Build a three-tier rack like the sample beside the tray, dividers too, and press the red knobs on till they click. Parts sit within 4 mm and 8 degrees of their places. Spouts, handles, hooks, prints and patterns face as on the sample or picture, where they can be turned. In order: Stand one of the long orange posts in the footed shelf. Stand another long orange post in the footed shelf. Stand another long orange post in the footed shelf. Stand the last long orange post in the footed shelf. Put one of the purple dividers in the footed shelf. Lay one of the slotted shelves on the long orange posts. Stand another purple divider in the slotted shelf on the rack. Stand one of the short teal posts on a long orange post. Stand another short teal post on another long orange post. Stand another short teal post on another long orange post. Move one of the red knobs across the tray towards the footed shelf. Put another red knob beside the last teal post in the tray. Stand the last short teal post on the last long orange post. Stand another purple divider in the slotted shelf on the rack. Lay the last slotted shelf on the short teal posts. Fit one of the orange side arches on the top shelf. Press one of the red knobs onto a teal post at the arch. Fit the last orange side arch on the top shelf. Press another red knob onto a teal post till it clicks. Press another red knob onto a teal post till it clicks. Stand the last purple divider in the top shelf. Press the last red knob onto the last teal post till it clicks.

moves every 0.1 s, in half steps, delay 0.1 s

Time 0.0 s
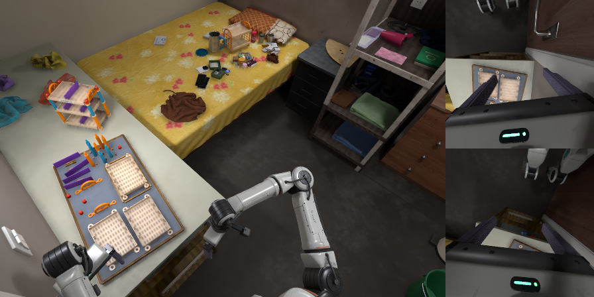C553 R505744325500600500444500417128e571689360 L416719286500600500445500417128e463674231

hold
B501500498
B502500494
B505500487
B507500480
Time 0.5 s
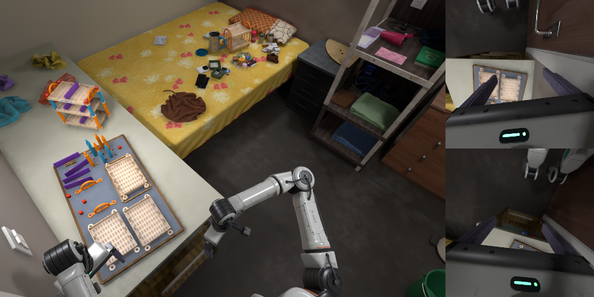C553 R506744326500600500443500418128e571689361 L417719288500600500443500417128e463674232

L501500502 B510500474
L501500502 B512500468
R501500502 B514499462
L501502502 B516499456
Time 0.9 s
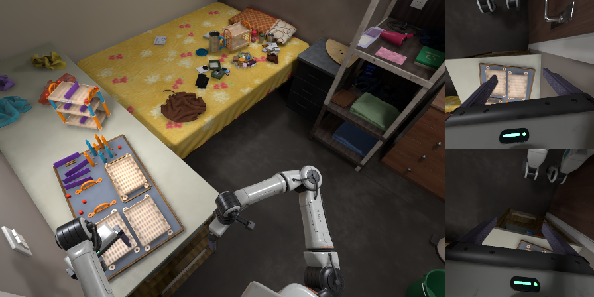C553 R511744333500600500436500423128e578689362 L418719302500600500437500423128e460675242

R502500501 B519499450
L501500502 B521499445
B522499440
L501500502 B523499436
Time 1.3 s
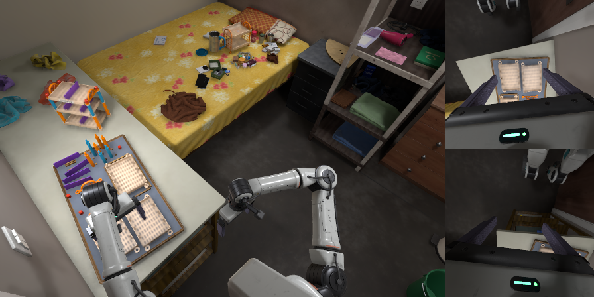C553 R521744345500600500425500434128e591689362 L425720329500600500425500434128e457675262

B525498432
L501500502 B527498428
B528498425
B529498422
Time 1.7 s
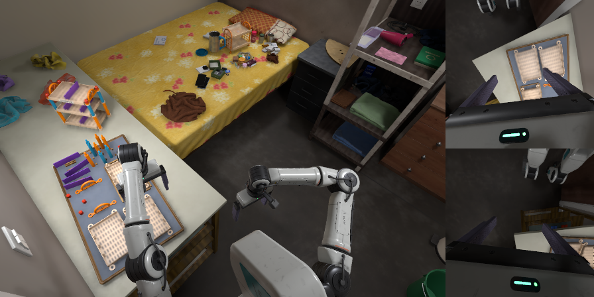C553 R538744358500600500413500451128e610689360 L441720363500600500413500451128e458675290

R502500499 B529498420
B530498418
B531498416
B531497416
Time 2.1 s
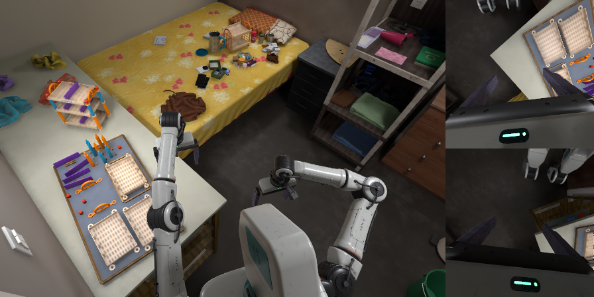C553 R560744368500600500404500474128e630689352 L467719396500600500404500474128e466675321

B531497416
B531497416
B531498416
B530498418
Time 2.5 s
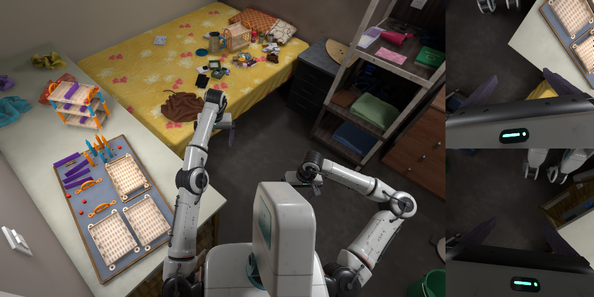C553 R585744372500600500400500499128e649689340 L502720423500600500400500499128e482675351

B529498420
B529498422
B528498424
B527498428
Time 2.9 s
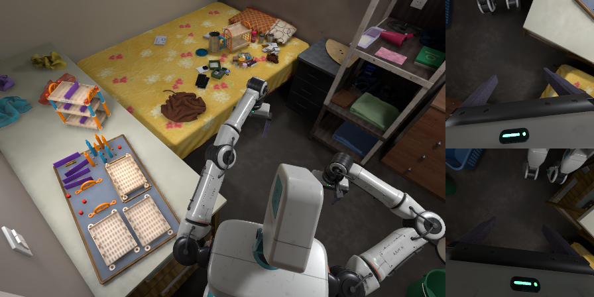C553 R609744370500600500403500523128e663689323 L541720440500600500403500523128e504675375

B525498432
B524499435
B522499440
B520499445
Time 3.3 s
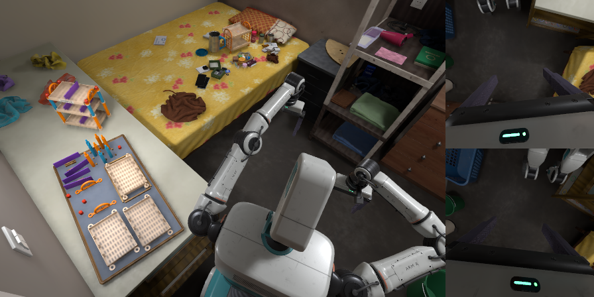C553 R628744364500600500410500543128e672689306 L576720446500600500410500543128e527675391

R498500501 B518499450
B517499455
L498500501 B515499461
B512500467
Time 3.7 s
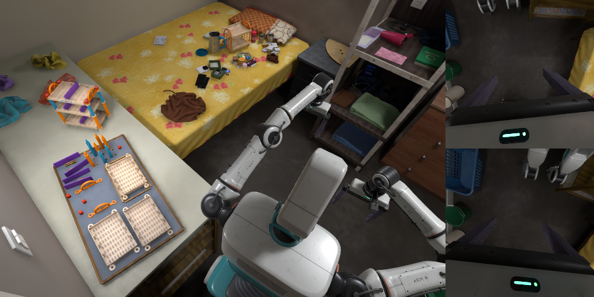C553 R641744357500600500417500556128e676689293 L602720446500600500417500556128e546675399

L498498501 B509500474
B507500480
B505500486
R499500502 L498500501 B503500493
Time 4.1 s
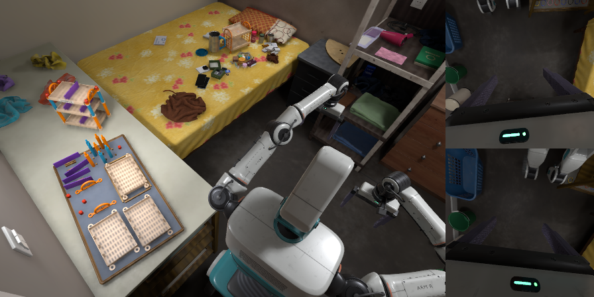C553 R647744353500600500421500562128e677689286 L614719445500600500421500562128e556675402

R499500502 B503500498
B508500500
B517500500
B527500500
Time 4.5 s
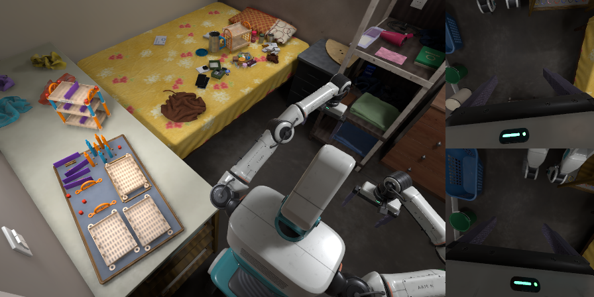C553 R649744355500600500422500562128e678689286 L616719446500600500422500562128e558674404

B536500500
B544500500
L501502502 B550500500
B556500501
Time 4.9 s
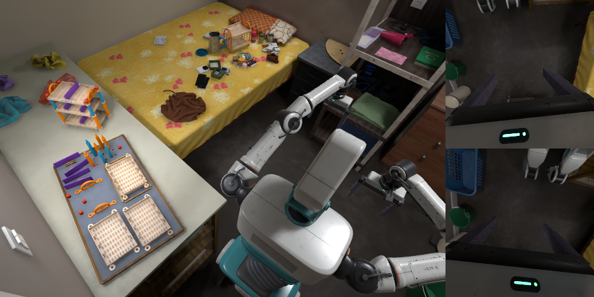C553 R659744368500600500422500562128e687689298 L627719459500600500422500562128e567674416

B561500501
B565500500
B567500500
B569500500
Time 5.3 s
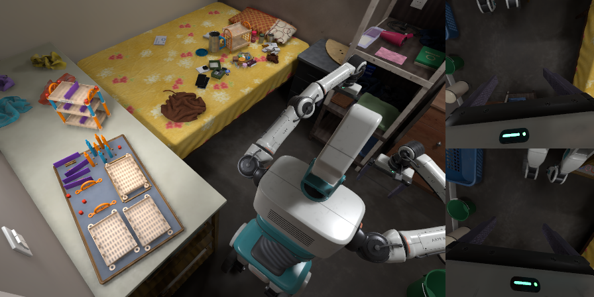C553 R676744389500600500422500562128e703689318 L644719481500600500422500562128e583674436

B569500500
B568500500
B566500500
B562500501
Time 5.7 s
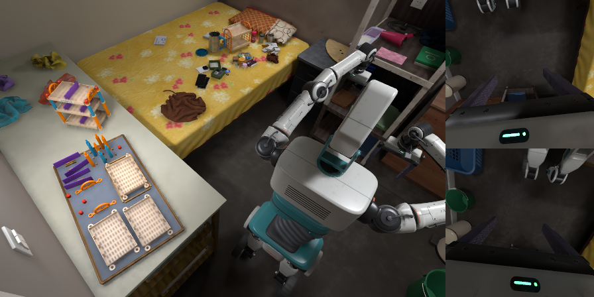C553 R695744413500600500422500562128e722689342 L662720505500600500422500562128e602674460

B558500501
B552500500
B545500500
B538500500
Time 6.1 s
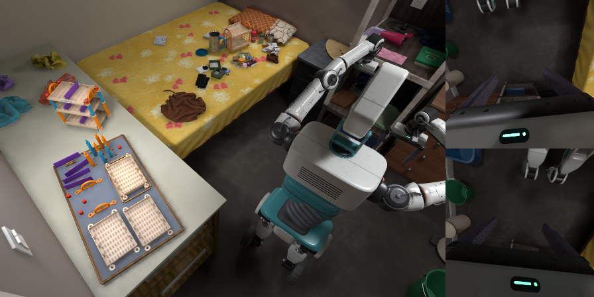C553 R710744432500600500422500562128e738689362 L678720524500600500422500562128e618674480

B530500500
B521500500
B511500500
B504500501
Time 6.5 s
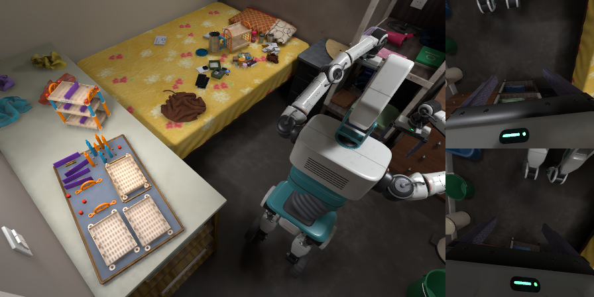C553 R718744442500600500422500562128e747689373 L685720533500600500422500562128e626674491

B502500504
B504500509
B508500514
B511500519
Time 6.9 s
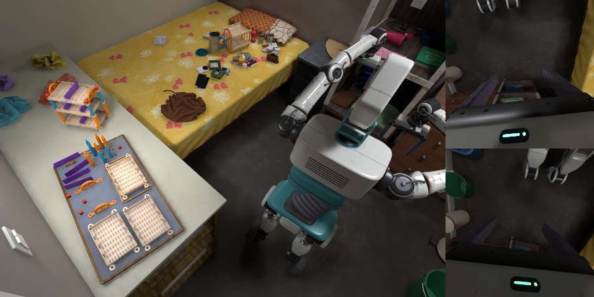C553 R717744444500600500420500561128e748689376 L683719535500600500420500561128e626674492

B514501524
B516501529
R499500502 L499500502 B519501535
B521500539
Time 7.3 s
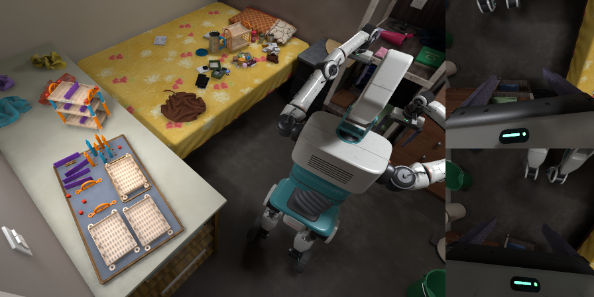C553 R717744457500600500416500554128e752689390 L675719545500600500416500554128e622674497

B523501544
B525501548
B528501552
L498502501 B530501556
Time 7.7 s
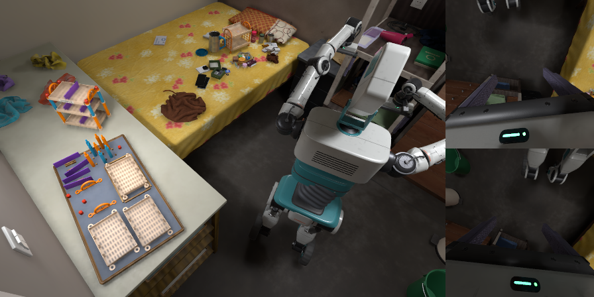C553 R713744479500600500409500542128e757689416 L660719561500600500409500542128e615674505

B533502561
L498500501 B534502564
B536502567
B538503570
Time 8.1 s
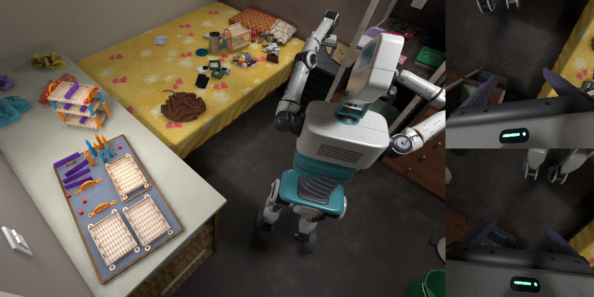C553 R704744508500600500403500524128e759689453 L636720578500600500403500524128e602674514

B539503574
L496500501 B540503576
R498500501 B542503578
B543503580
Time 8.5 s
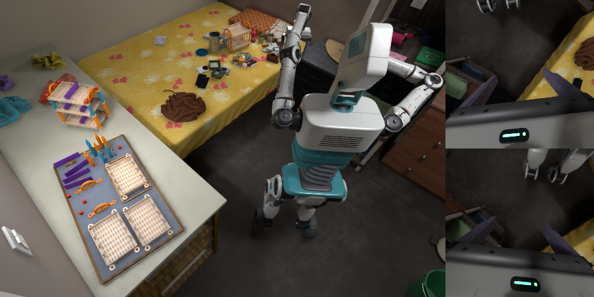C553 R685744539500600500400500502128e752689497 L603719592500600500400500502128e585674522

L500502500 B544503582
B544504584
B545504585
R498498499 B545504585
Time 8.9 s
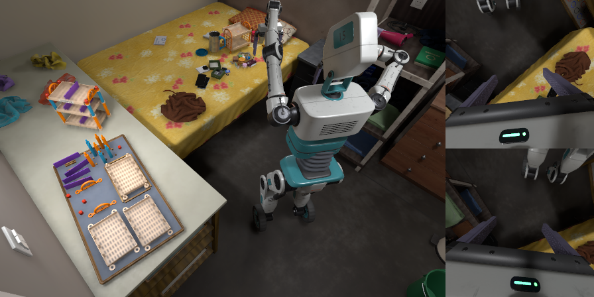C553 R657744568500600500403500477128e732689544 L565719599500600500403500477128e564674526

B546503585
B546503586
B546503586
B545504585
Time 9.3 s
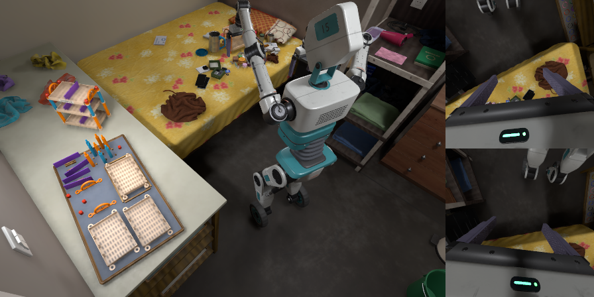C553 R621744589500600500412500452128e700689585 L524719595500600500412500452128e542674525

B545504585
B544504584
B544503582
B543503580
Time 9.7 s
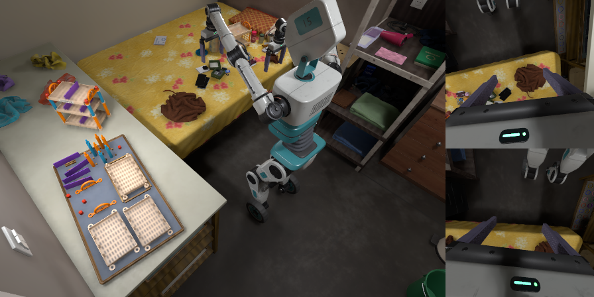C553 R582744600500600500427500431128e658689617 L486720581500600500427500431128e522674518

B542503578
R500500500 B540503576
B539503573
B537502570
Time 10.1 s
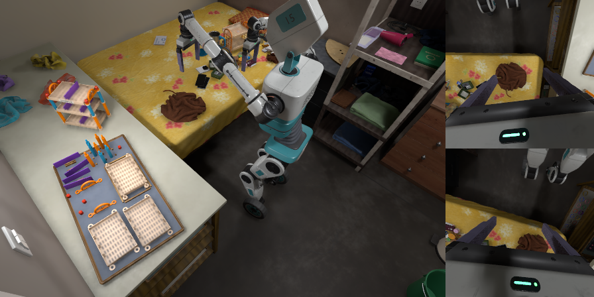C553 R544744602500600500445500416128e614689636 L456720561500600500445500416128e505674508

B536502567
B534502564
B532502560
L500500500 B530502556
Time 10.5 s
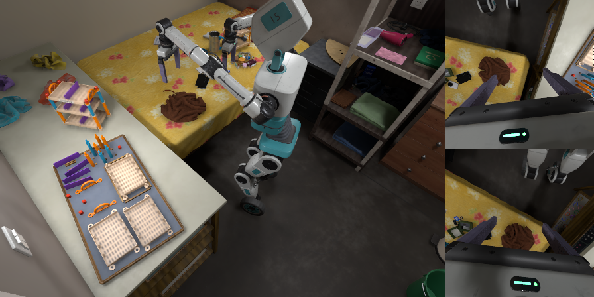C553 R512744596500600500463500407128e573689644 L434720538500600500463500407128e492674495

B528501553
B526501548
R502500501 B523501544
B520501539
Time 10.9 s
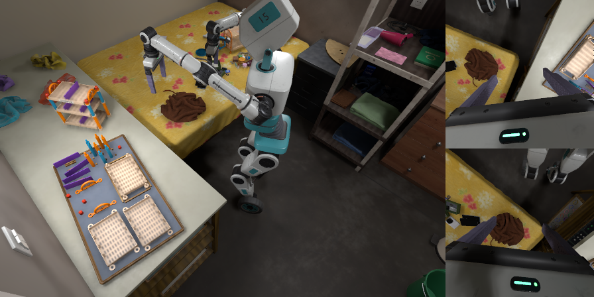C553 R489744587500600500478500402128e540689643 L421720518500600500478500402128e485674484

B518500534
B516500529
L501500502 B513500524
L501500502 B510500519
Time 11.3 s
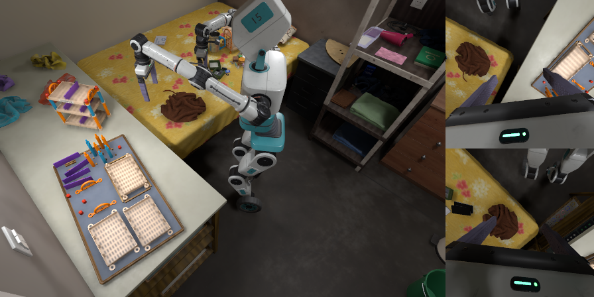C553 R475744579500600500488500401128e519689641 L414720503500600500488500401128e481674476

B508500514
L501498504 B505500509
R501500502
hold
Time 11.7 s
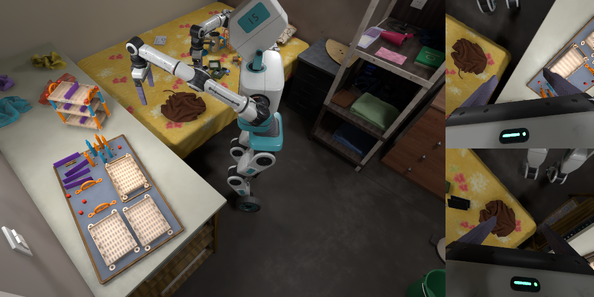C553 R470744576500600500492500400128e510689639 L412720498500600500492500400128e479674474

hold
hold
hold
B501500502
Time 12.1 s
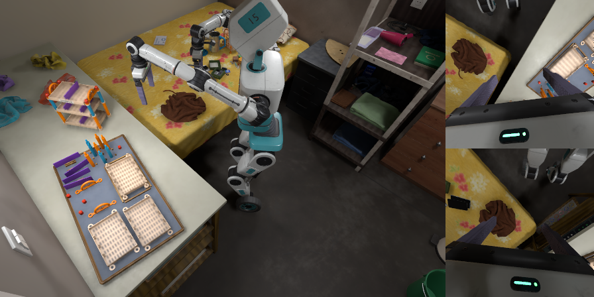C553 R470744576500600500492500400128e510689639 L412719499500600500492500400128e479675474

B505500509
B512500519
B519500530
L497504497 B525501540
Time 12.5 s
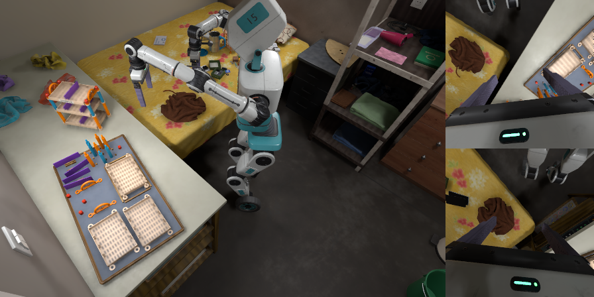C553 R465744573500600500496500400128e505689638 L410719493500600500496500400128e478675472

L499502496 B530502549
R499500496 B535502557
B540502564
L499502498 B543502570
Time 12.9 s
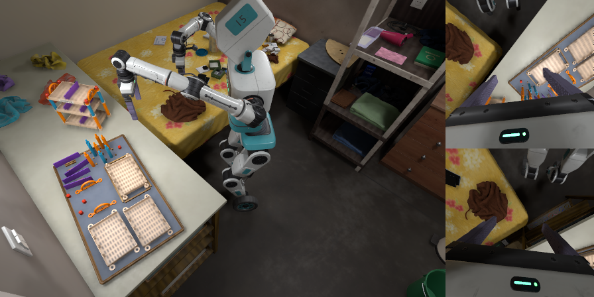C553 R444744557500600500511500401128e476689628 L402719469500600500511500401128e473674459

B546503574
B547504577
B548504579
B548504580
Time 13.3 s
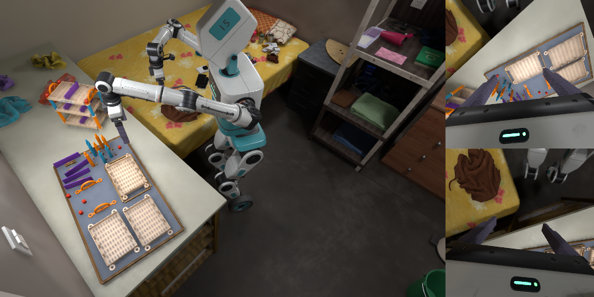C553 R418744528500600500533500406128e434689605 L397719433500600500534500406128e469674440

B548503578
B546503574
B543503570
B539503565
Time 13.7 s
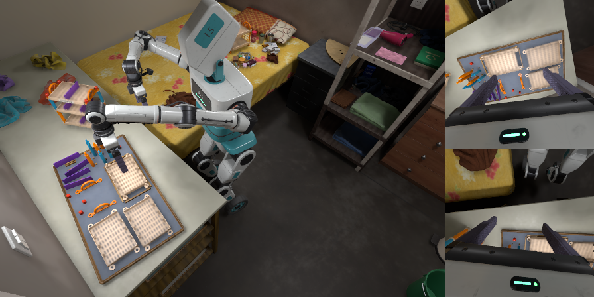C553 R399744493500600500554500416128e397689571 L401720395500600500555500416128e470674419

B535502558
B531501549
B525501540
L499498502 B519501531
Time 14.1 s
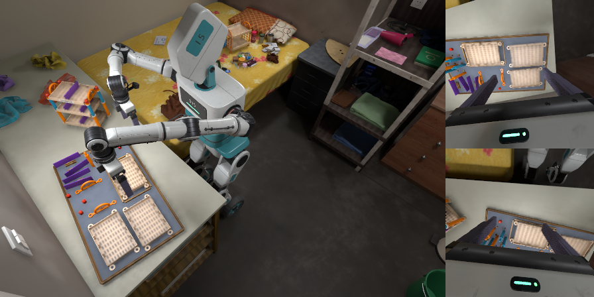C553 R391744465500600501568500426128e374689540 L409720370500600500568500427128e473674404

B512500521
B506500510
R499500504 L499498504 B506500502
B513500499
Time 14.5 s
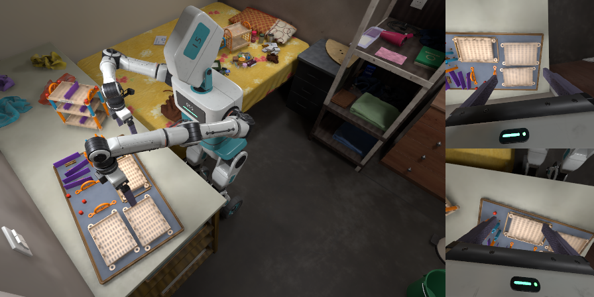C553 R390744456500600500572500430128e367689527 L413719362500600500572500430128e475675398

L498502499 B518500499
B514500500
hold
hold
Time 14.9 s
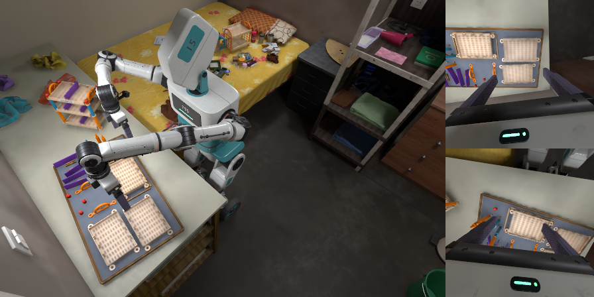C553 R385745452500600500571500430128e363689524 L408720357500600500572500430128e470675394

hold
hold
hold
hold
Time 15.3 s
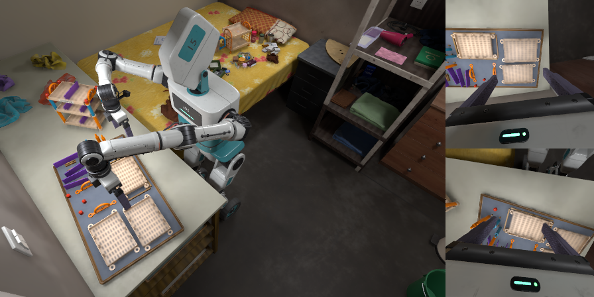C553 R386744453500600500571500430128e363689524 L408720358500600500572500430128e470675394

R487506506500506500460 L506502500500492500460
R470514513500514500460 L510508497500484500460
R454524520500522500460 L514512498500478500460
R442528523500526500500 L518516499500472500500e540484472
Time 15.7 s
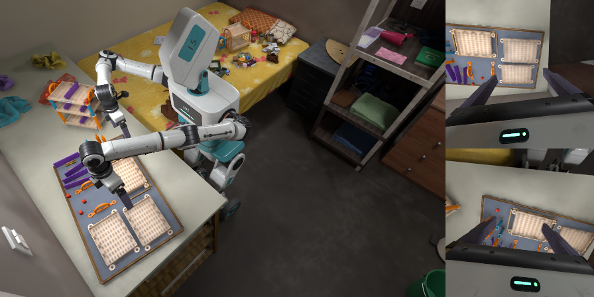C553 R382746455500600500566500425126e363690526 L410721358500600500577500436128e473673393

R435532527500530500460 L522516498500466500460e542490467
R429534529500534500460 L522518496500464500460e539494470
R427536530501534502460 L522518496500464500460e538494474
R427536530501534502460 L522518496501464502469
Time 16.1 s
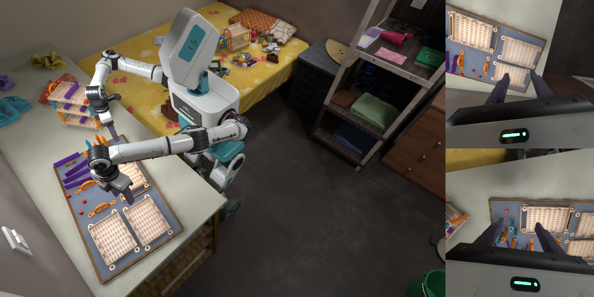C553 R367753461501600500547500412088e363695534 L415724357500600500591500458047e482670387

R427536530500534500460 L524518495501464502500
R429534529500532500460 L526520496502464499500
R437530527501528502474 L524520497502464499500e527504479
R448526522501524502500 L522518498500464500500
